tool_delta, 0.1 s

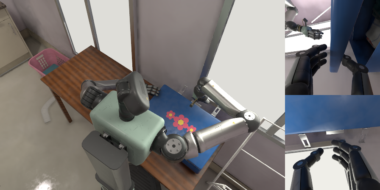R 382 1142 822, 25 88 40, -77 -7 64, 25, tips 0 -34 145, 23 6 145, 0 9 147, -23 4 144. L 112 1270 960, 92 -9 -39, 18 96 21, 30, tips 0 25 145, 23 -23 146, 0 -22 146, -23 -23 146. Base. Camera 1452, 0 80 60, 100 0 0

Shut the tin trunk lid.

R509499517500500500501t500500499i500501500m500500500r500500500 L499499500500500500485t500493498i500500500m500500500r500500500 B500500500
